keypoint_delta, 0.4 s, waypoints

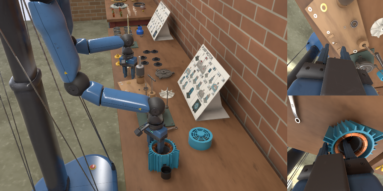R 35 835 854, 0 100 0, 71 0 -71, 49. L -102 769 1394, 1 100 0, 92 -1 -40, 40. Base. Camera 906, -1 55 84, 100 2 0

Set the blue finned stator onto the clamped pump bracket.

R500503500519500481481499519 L500500500 B500500500
